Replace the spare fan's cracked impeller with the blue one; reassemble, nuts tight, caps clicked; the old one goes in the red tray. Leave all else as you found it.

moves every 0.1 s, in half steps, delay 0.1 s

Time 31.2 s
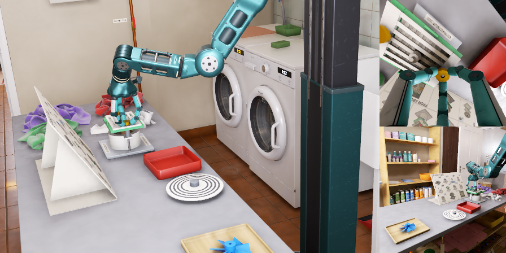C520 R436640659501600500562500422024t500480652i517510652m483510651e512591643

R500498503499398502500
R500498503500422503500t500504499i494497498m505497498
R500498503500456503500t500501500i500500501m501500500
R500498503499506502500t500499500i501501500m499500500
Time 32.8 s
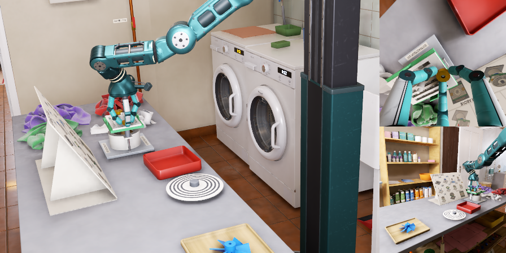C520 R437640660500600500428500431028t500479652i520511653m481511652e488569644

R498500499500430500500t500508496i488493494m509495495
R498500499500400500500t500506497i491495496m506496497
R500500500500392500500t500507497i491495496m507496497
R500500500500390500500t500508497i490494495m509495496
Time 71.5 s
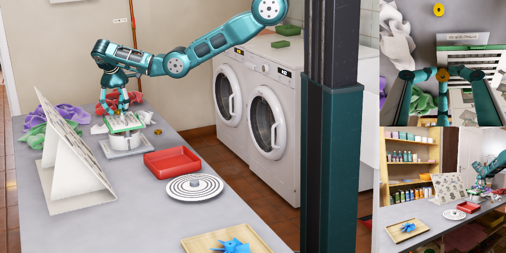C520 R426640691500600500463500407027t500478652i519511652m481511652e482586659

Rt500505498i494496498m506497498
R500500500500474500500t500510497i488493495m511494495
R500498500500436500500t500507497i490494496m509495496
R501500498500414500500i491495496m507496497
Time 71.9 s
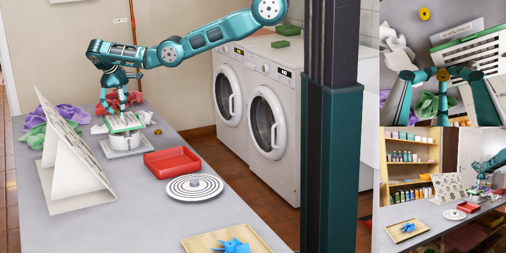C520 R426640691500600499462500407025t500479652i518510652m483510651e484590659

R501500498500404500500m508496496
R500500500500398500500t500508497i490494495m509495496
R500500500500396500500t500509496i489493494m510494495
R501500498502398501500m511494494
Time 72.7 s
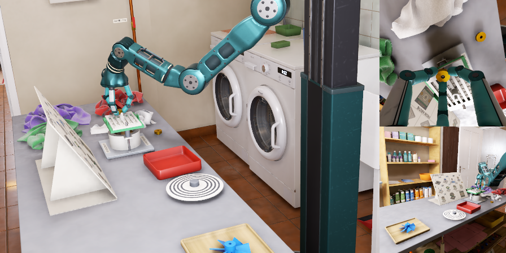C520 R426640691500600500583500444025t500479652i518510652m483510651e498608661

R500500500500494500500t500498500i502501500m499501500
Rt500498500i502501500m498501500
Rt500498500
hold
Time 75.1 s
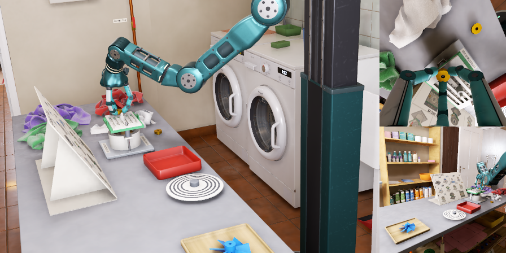C520 R425640691501600501575500434024t500480652i518510652m483510651e497607660

R502498501499462502500t500499500i500500501m500500501
R502500501500512500500t500499500i501500500m499500500
R503500500498564499500t500498500i501501500m499501500
R501500498498594499500t500498500i502501499m499501499
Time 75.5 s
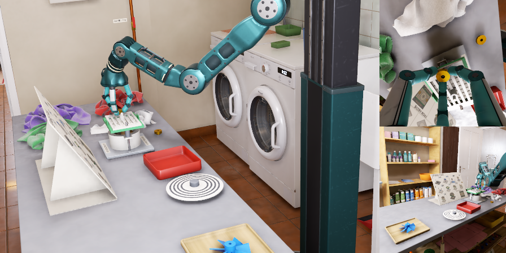C520 R426640691500600500571499429028t500478652i519511653m481511652e496607660

R498500499500604500500t500497500i503501500m498501500
R498500499501604498500t500498500
R498500499501604498500t500500501i500500501
R499500502501598498500t500501500i499499500
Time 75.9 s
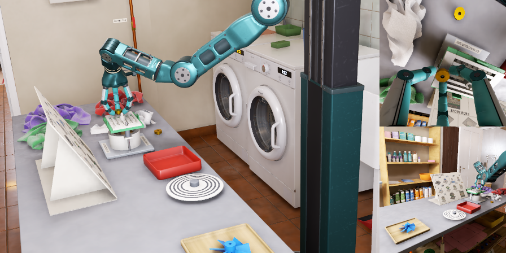C520 R426640691500600499500499400032t500475652i521512653m479512652e488597658

R500498500500590500500t500504499i494497498m505497499
R500498500502576501500t500503500i498499500m501499501
R500498500501544498500t500502500i497498499m502499500
R500500500500506500500t500505498i493496497m506497497
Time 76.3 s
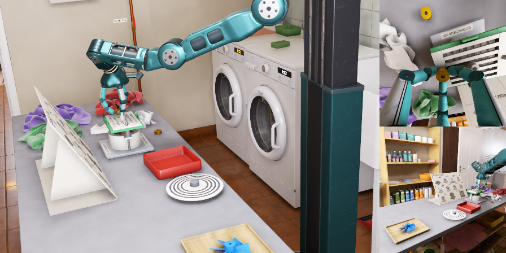C520 R426640691500600500449500414028t500478652i519511653m481511653e481583660

R500500500500460500500t500508496i488493494m510494494
R500500500500426500500t500505498i491495496m507496497
R500500500500408500500t500505498
R500498500500398500500t500506498i490494495m507496497
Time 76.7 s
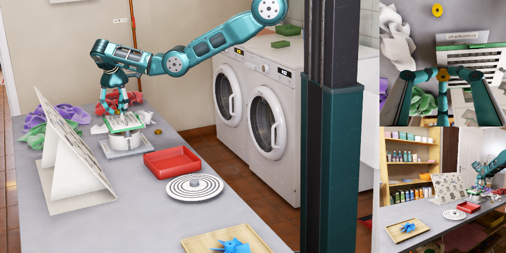C520 R426640691501600500493500400025t500480652i518510652m482510651e487596658

R501500498500396500500t500507497i488493494m509495496
R500500500500396500500t500508496i487493493m510494495
R502500501499400502500
R502500501500410503500t500507497i489494495m508495496
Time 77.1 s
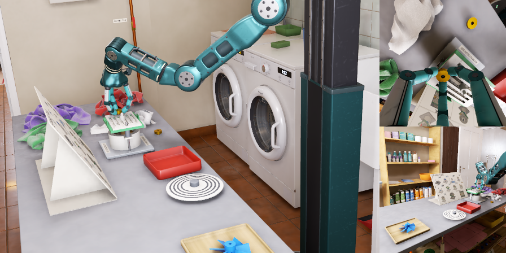C520 R426640691501600500565499424024t500480651i517510652m482510651e495606660

R502498501502436501500t500503499i495497498m504498498
R502498501500466500500t500499500i501500500m499500500
R502500501500488500500t500499500
R500500500500496500500t500498500i502501500m499501500
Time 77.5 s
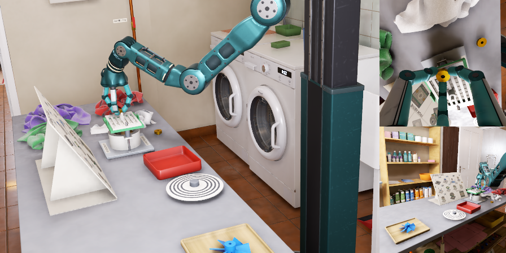C520 R426640691500600501585500448027t500479652i519511652m481511652e498608661

Rt500498500m499501500
hold
R502500501500504500500
R501500498500536500500
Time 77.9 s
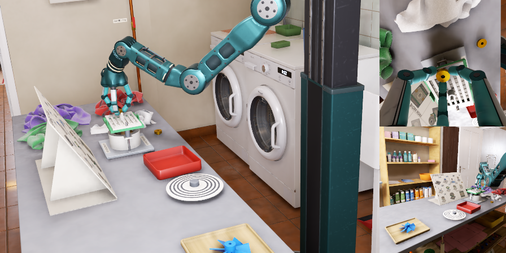C520 R426640691500600500585500448030t500477652i520511652m480512652e498608661

R501500498498576499500
R498500499500598500500i501501500
R498500499500604500500t500499500
R500500500500604500500i502501500m499501500
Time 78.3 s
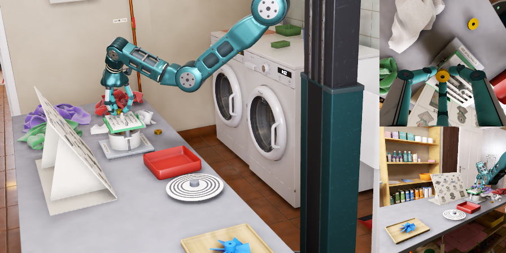C520 R426640691500600499535499406031t500476652i520512652m479512652e492603658

R500498500501604498500t500500501i499500501m500500501
R499498502501596498500t500499500i499500500
R497498500501588498500t500503499i495497498m505497498
R498500499500572500500t500503500i497499500m503498500
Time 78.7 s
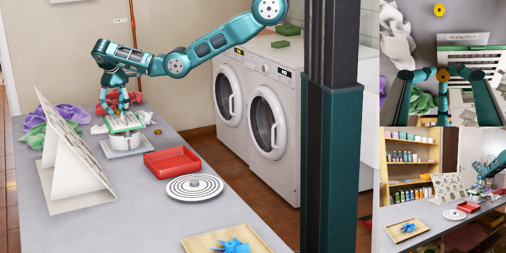C520 R426640691500600499464500407030t500476652i520511652m480512652e483588659

R500498500500538500500t500502500i496498499m504498499
R502498501500496500500t500505498i492496497m507496497
R500498500500452500500t500508496i487493493m512493493
R501500498500420500500
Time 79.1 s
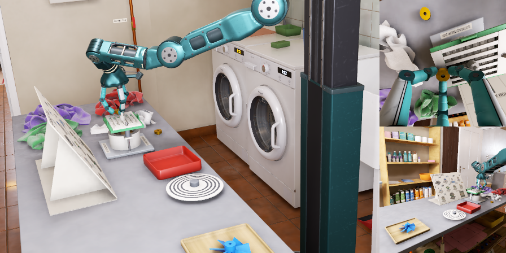C520 R425640691500600499463499407025t500479651i518510652m482510651e483588659

R501500498500404500500
R503498500500398500500m510494495
R502498501502396501500
R502498501502398501500
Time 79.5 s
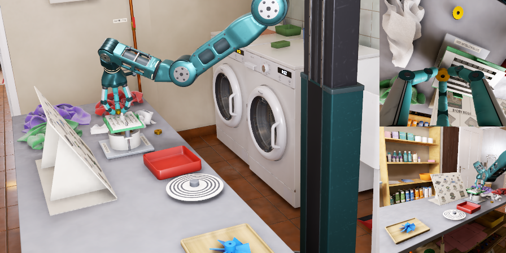C520 R425640691501600500536500407024t500480651i517510651m483510651e492603658

R502498501499402502500
R502498501499412502500t500505498i491495496m508495496
R500498503499442502500t500502500i497498499m503498499
Rt500499500i501500500m499500500
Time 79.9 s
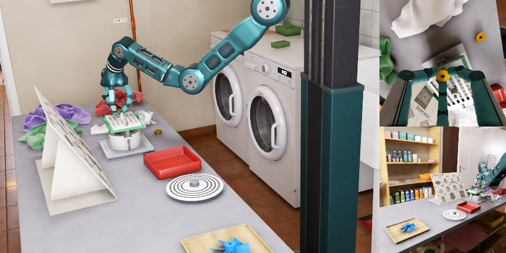C520 R426640691500600500583500444025t500480651i518510652m482510651e497608661

R502500501500532500500i501501500
R502500501500580500500t500498500m499500500
R500500500500602500500
R498500499500604500500
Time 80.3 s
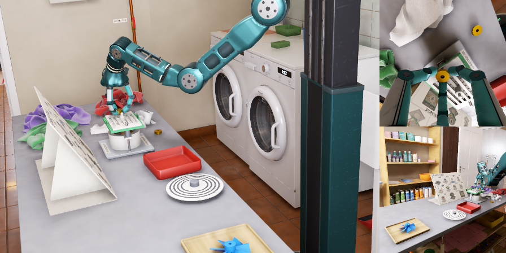C520 R426640691500600500549500413028t500477651i519511652m480511652e494605659

R498500499500604500500t500501499m501500499
R500500500500604500500t500500502i499500501m499501501
R500498500501596498500t500499501i499499500m501499500
R498498499501588498500t500503499i494496497m506496498
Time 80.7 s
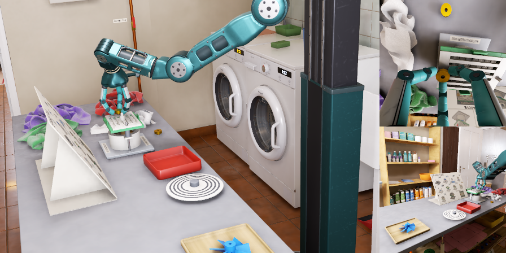C520 R426640691500600500475500403029t500477652i519511652m480512652e485592658

R498498499500564500500t500508496i489493494m512493494
R502498501500528500500t500508496i488493494m512493494
R500498503500484500500t500506498i492495496m509495496
R500498503500440500500i491495496m509495496
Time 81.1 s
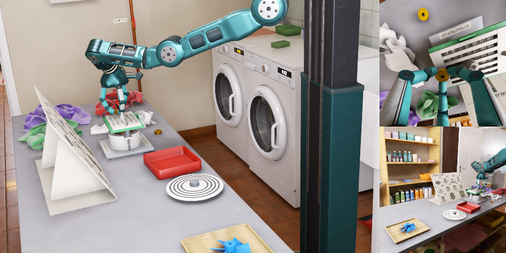C520 R426640691500600500454500411024t500479651i517510651m483510651e481585659

R502498501500414500500t500507497i490494495m510494495
R502500501500402500500
R500500503500396500500
R500498503502394501500
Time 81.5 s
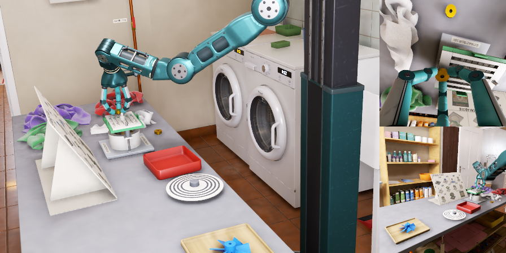C520 R426640691501600499522499402024t500479651i517510651m483510651e490601658

R500498503500398503500
R500500503499404502500
R499500502499420502500t500504498i494496497m506496497
R499498502500450503500t500501500i499499500m501499500
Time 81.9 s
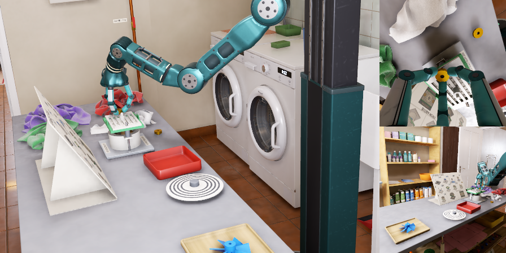C520 R426640691501600500580499440024t500479651i517510651m483510651e497608661

R499498502500476503500t500499500i501500500m499500500
Rt500498500i501501500m499501500
hold
hold
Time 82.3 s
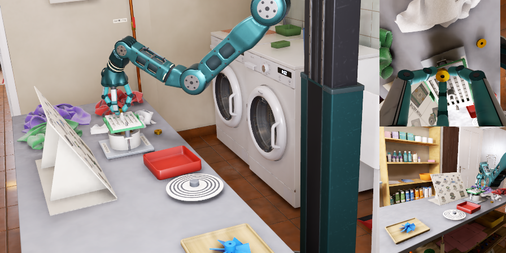C520 R426640691500600501586500448029t500477651i519511651m480511652e498609661

Rt500501500
R500500500498516499500t500501500
R500502500498556499500m501499499
R498500499500590500500
R498500499500602500500
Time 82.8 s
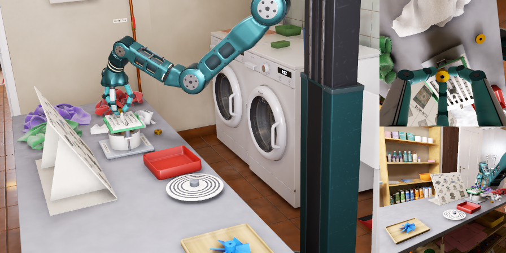C520 R426640691500600499568499427028t500478651i519511651m480511651e495606659

R498500499501604498500
R500500500501604498500
R500498500501602498500t500501501i502501501m497502501
R500500500500594500500t500500501i499499500m501499500
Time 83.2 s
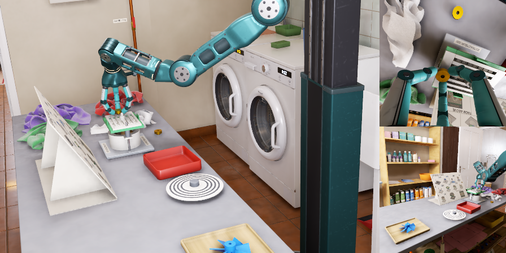C520 R426640691500600499496499400028t500478651i519511651m480511651e486595658

R498500499500584500500t500504499i493496498m507496498
R500498500501554498500t500509496i487492494m513492494
R499496502501516498500
R499498502500470500500t500508497i488493494m511493495
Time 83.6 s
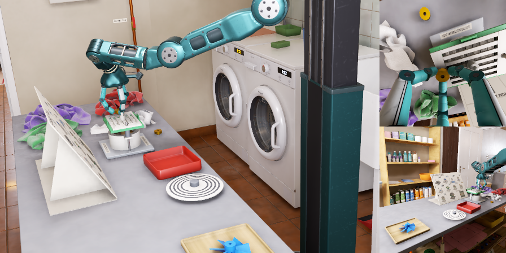C520 R426640691501600500449500414024t500480651i517510651m482510651e480583660

R500498500499430502500t500508497
R502498501499408502500
R502498501500400500500
R500498500502398501500
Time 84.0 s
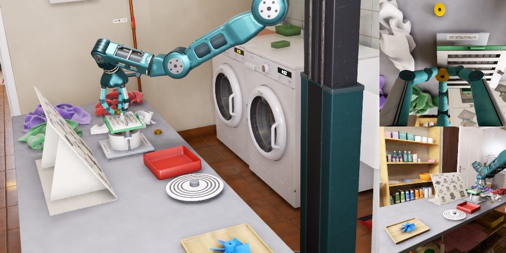C520 R426640691501600499500499400024t500480651i517510651m483510651e489599658

R500498500502396501500
R500498503500400500500
R500498503499406502500
R499498502500430503500t500504499i495497498m505497498
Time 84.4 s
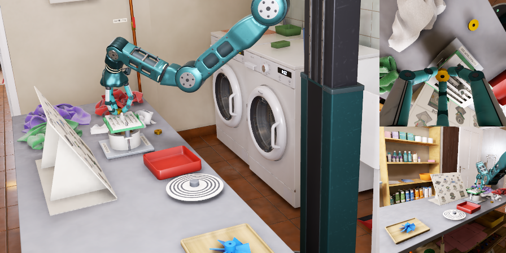C520 R426640691501600500569499427024t500480651i517510651m483510651e496607660

R499500502500460500500t500499500i500500501m501500500
R499500502500504500500i501500500m499500500
R500502500498548499500t500498500i501501500m499501500
R500502500498572499500t500498500i501501499
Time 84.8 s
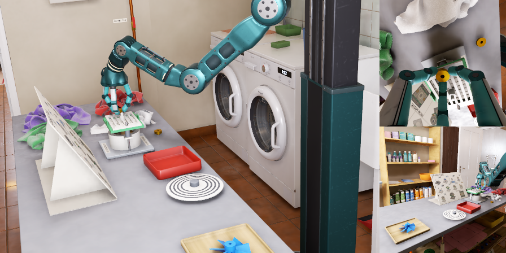C520 R426639691500600501579500439027t500478652i519511652m481511652e497607660

R500502500500578500500t500498501i501500501m499501501
R501500498500578500500i500500501
R500500500500576500500t500504499i494497498m505497498
R500500500501556498500t500509497i488493495m511493495
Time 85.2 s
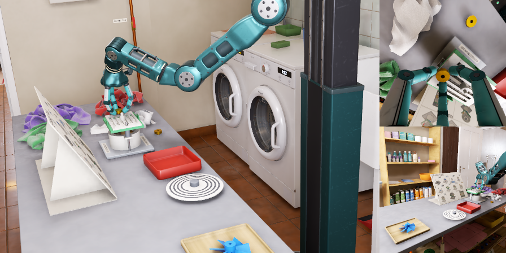C520 R426640691500600499533500406031t500476652i520511653m480512653e491602658

R500500500501526498500t500511496i486492493m514492493
R500500500500480500500
R500500500500434500500
R503500500500410500500
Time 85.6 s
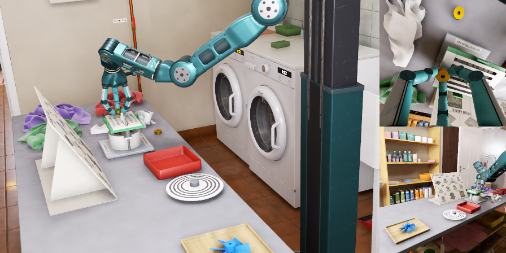C520 R425640691500600500529500404024t500480651i517510652m483510651e492603658

R502498501500404500500
R500498500500420500500
R500496500500446500500
R500494500499470502500
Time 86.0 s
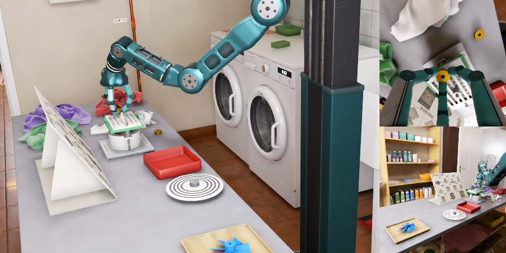C520 R426640691501600500580500440024t500480651i517510652m483510651e497608661

R500492500499486502500
R500494500
hold
hold
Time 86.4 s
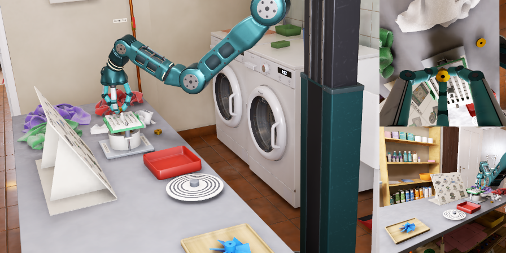C520 R426638691500600500586500448024t500480651i517510652m483510651e497608662

R500498500
R501486498
R504474498500502500500
R518468495500506500500
R536470486500512500500
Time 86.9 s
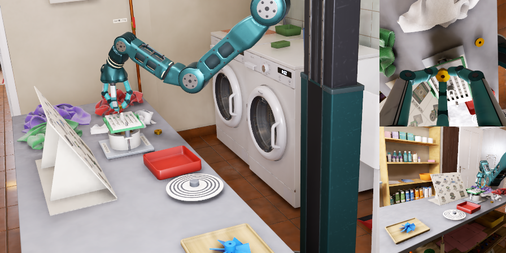C520 R426635691500600500585500447024t500480651i517510652m483510651e497607662

R559490478500514500500
R578510472501512498500
R587524467500506497500
R587532467
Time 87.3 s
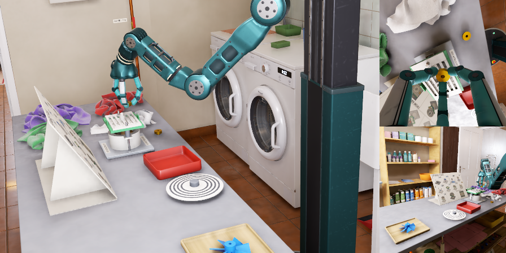C520 R440634686499600501580501440024t500480651i517510652m483510651e506617657

R582546471
R576560474
R569570476
R562574478m512494495
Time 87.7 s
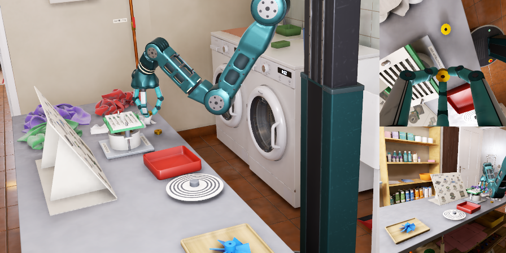C520 R457645679500600500580500440024t500480651i517510652m483510651e524629651

R559576478m512495495
R557574478500502500500m512495495
R543564484500504500500m512495494
R528552490m512495494
